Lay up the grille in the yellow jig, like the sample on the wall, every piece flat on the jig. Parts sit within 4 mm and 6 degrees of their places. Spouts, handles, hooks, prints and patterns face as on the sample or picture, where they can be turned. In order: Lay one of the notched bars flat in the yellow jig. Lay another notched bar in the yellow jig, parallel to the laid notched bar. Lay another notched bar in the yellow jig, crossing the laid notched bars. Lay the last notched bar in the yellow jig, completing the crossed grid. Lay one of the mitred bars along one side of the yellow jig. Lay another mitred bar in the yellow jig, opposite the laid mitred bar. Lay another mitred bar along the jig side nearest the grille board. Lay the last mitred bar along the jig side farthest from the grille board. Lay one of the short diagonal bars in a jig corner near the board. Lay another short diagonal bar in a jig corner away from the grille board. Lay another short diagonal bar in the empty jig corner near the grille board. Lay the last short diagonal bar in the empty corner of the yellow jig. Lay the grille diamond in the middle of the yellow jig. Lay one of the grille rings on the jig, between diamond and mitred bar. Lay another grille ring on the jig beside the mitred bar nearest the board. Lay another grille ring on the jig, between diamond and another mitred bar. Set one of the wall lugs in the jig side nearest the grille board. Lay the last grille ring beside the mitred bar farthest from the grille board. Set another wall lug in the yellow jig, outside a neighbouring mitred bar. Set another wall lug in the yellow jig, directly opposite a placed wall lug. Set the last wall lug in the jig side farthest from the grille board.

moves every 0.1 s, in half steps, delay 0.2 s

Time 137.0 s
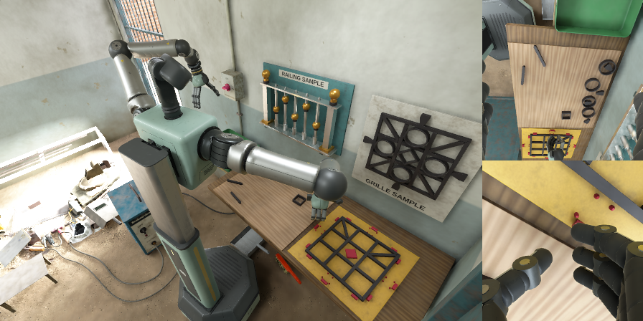C539 R565748439500600499476499403017t500481644i523516646m500517646r477516646e551635380 L438644569517598494574491567126t500576645i523426647m500426647r477426647e352567549

R399498579500506500500
R398500578500506500500e522536589
R399500576500506500500e519536599
R399498576500506500500e513534612
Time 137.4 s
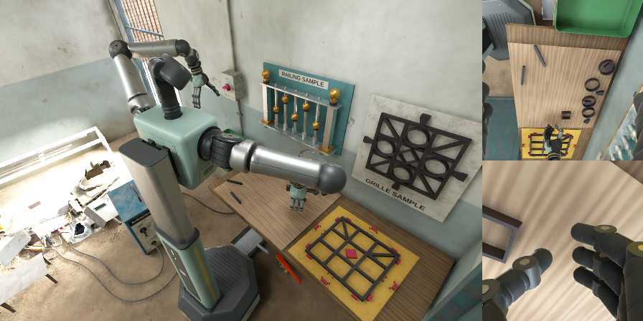C539 R544748456500600499473499404017t500481644i523516646m500517646r477516646e556642393 L438645569517598494574491567126t500576645i523426647m500426647r477426647e352567549

R400498577e506530624
R400498577500504500500e498518635
R398498578500506500500e490498652
R399498576500506500500e477484658
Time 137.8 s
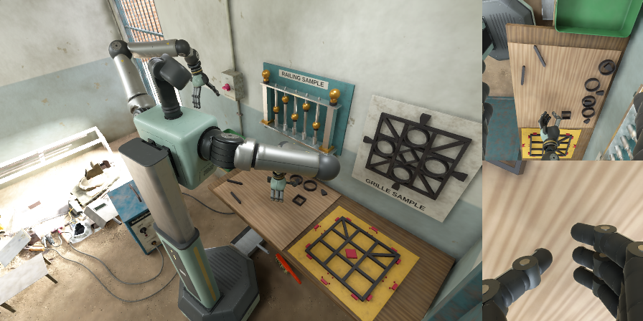C539 R522748473500600499470499405017t500481644i523516646m500517646r477516646e558649416 L438644569517598494574491567126t500576645i523426647m500426647r477426647e352567549

R401500575500506500500e463486651
R401500575499506502500e448484644
R400498574499504502500e436496630
R399498576500504500500e425490625
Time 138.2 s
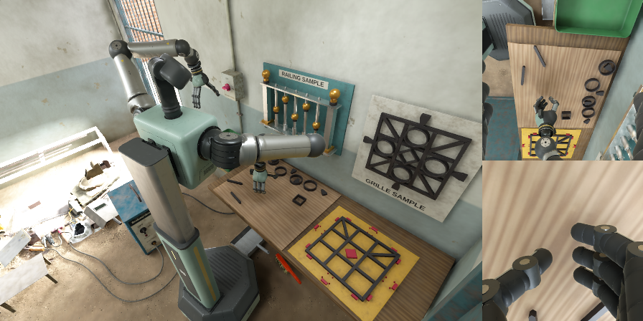C539 R501748490501600499466500406017t500481644i523516646m500517646r477516646e553647450 L438645569517598494574491567126t500576645i523426647m500426647r477426647e352567549

R400502574500506500500e419492612
R406504571e416500594
R417506562502504501500
R432510552
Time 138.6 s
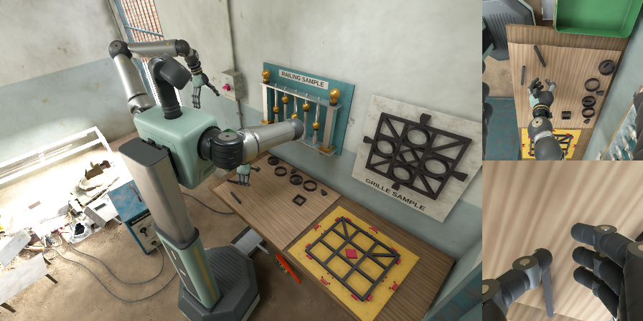C539 R480749507501600499462499408017t500481644i523516646m500517646r477516646e537645477 L438645569518598494574491567126t500576645i523426647m500426647r477426647e352567549

R452514536500502500500
R470516521
R488518509
R498514499
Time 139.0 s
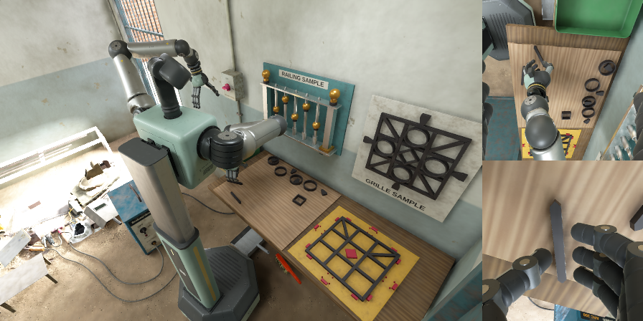C539 R465751519501600499460499408017t500481644i523516646m500517646r477516646e523648489 L438645569518598494574491567126t500576645i523426647m500426647r477426647e352567549

hold
hold
hold
R501508498502502501500
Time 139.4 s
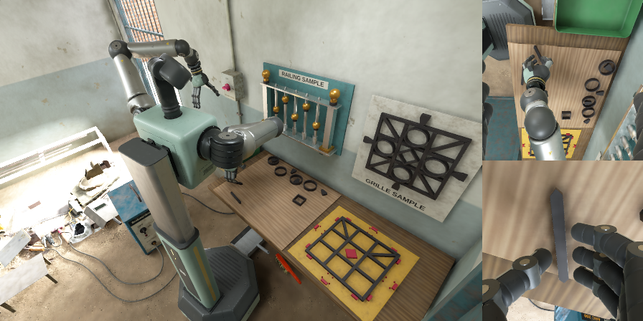C539 R463754520501600499460499408017t500481644i523516646m500517646r477516646e521650490 L438645569518598494574491567126t500576645i523426647m500426647r477426647e352567549

R503518499
R503522499
R503520499
R501516498
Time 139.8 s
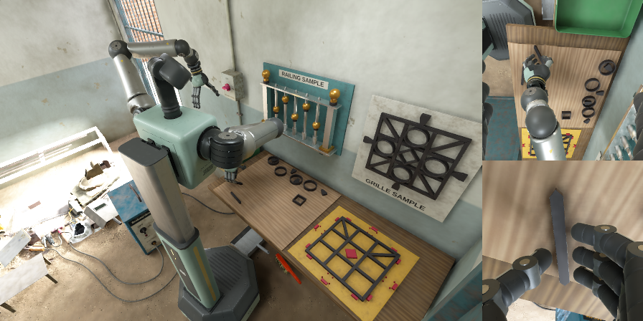C539 R463756521500600499459500409017t500481644i523516646m500517646r477516646e521652489 L438645569518598494574491567126t500576645i523426647m500426647r477426647e352567549

R499510497
hold
hold
hold
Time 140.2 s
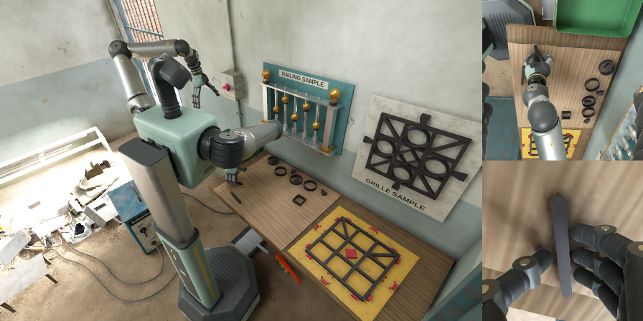C539 R463760521501600499459500409017t500481644i523516646m500517646r477516646e520654489 L438645569518598494574491567126t500576645i523426647m500426647r477426647e352567549

R501500498t500502500i500498500m500497500r500497500
R501502498t500504500i500496500m500496500r500496500
Rr500496500
Rt500504500i500496500m500496500r500496500
Rt500504500i500496500m500496500r500496500
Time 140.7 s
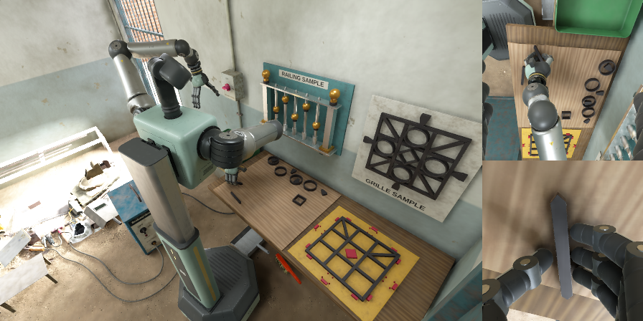C539 R463760521501600500459500409015t500482644i523515646m500515646r477515646e520654489 L438645569518598494574491567126t500576645i523426647m500426647r477426647e352567549

Rt500504500m500496500r500496500
Rt500499500i500501500m500501500r500499500
R500500496500500500500t500505498i500499499m500498499r500498499
Rt500510496i500496498m500496498r500496498
Rt500514494i500493497m500493497r500494497
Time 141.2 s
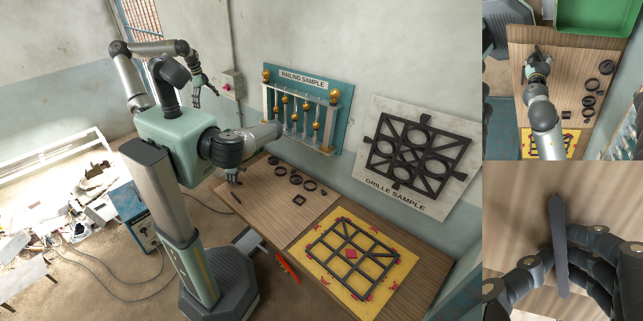C539 R463760521501600500459500409009t500484645i523512646m500511647r477511647e520654489 L438645569518598494574491567126t500576645i523426647m500426647r477426647e352567549

R499492497
R499484497i500493498r500494498
R499472497
R503464492
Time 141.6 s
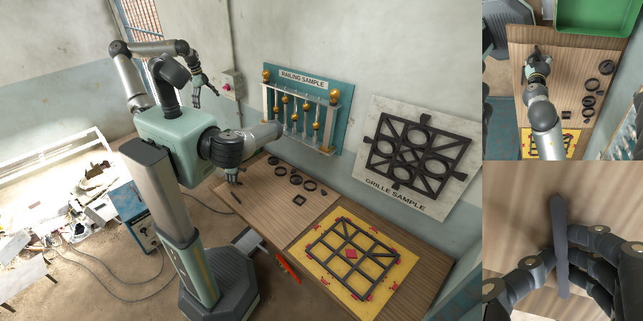C539 R463760521501600500459500409007t500486644i523512646m500511646r477511646e520654489 L438645569518598494574491567126t500576645i523426647m500426647r477426647e352567549

R516462477500498500500r500493497
R536468457
R555476431500496500500
R571482412501494498500e575478440
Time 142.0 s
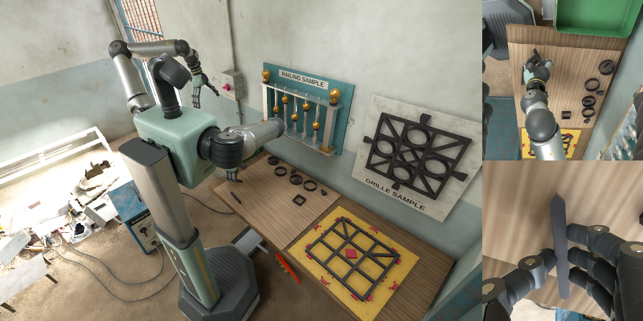C539 R465753519501600500460500408007t500486644i523511646m500511646r477511646e523650488 L438645569518598494574491567126t500576645i523426647m500426647r477426647e352567549

R578488400498492499500e578478428
R579494399498494499500e575482417
R579498399498494499500e573484404
R579498399498492499500e568484394
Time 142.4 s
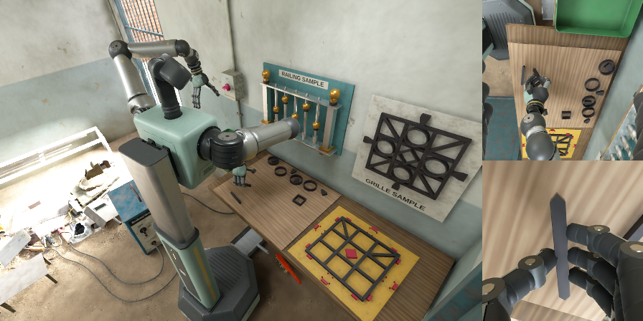C539 R479749502501600500463500407007t500486644i523512646m500511646r477511646e538646476 L438645569518598493574491567126t500576645i523426647m500426647r477426647e352567549

R579498399500492500500e562480381
R579500399499494497500
R580500397499494497500
R579498403500494500500
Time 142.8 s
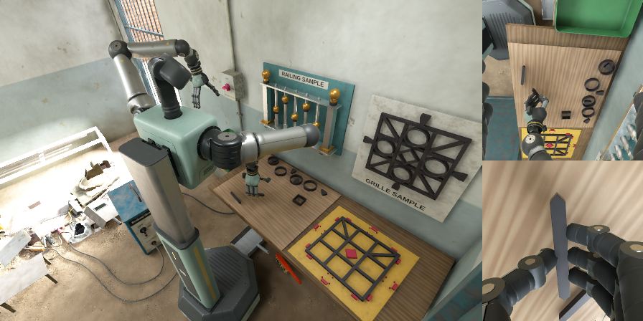C539 R496749480502600499468500405007t500486644i523512646m500511646r477511646e553642453 L438645569518598494574491567126t500576645i523426647m500426647r477426647e351567549

R581498400498494499500
R581498400499492497500
R578500400499492497500e476490318
R580500401499494497500e455492322
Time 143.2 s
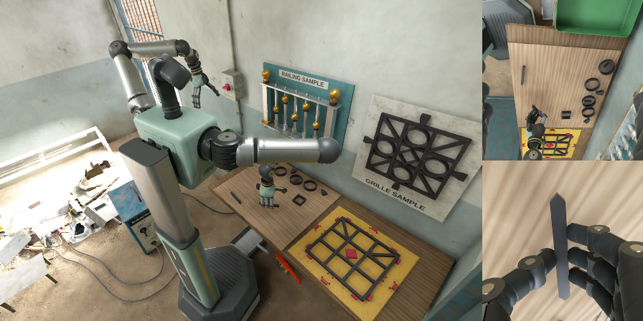C539 R514749459503600498473499404007t500486644i523512646m500511646r477511646e561638419 L438645569518598494574491567126t500576645i523426647m500426647r477426647e351567549

R582498398499494497500
R581498400499492497500
R580498401499492497500
R579498403499492497500
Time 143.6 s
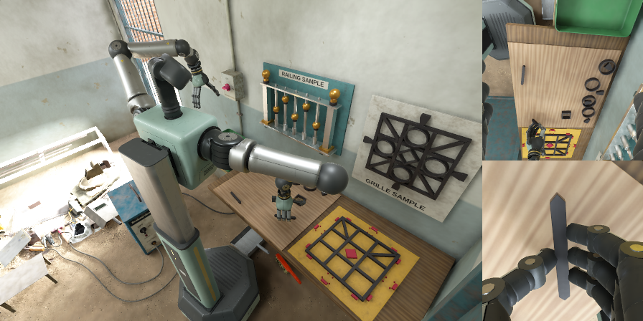C539 R531749437504600498477499403007t500486644i523512646m500511646r477511646e552635381 L438644569518598494574491567126t500576645i523426647m500426647r477426647e352567549

R579500403499492497500e434484424
R576504404499492497500e445488440
R571506412e459490460
R559508424498496499500e474494477
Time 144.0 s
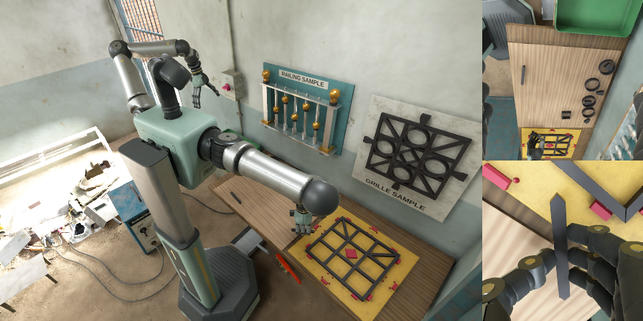C539 R548750415505600498483498401007t500486644i523512646m500511646r477511646e537629360 L438645569518598494574491567126t500576645i523426647m500426647r477426647e352567549

R545512446499496497500i500492497
R528518463501496498500
R513520480
R504520493
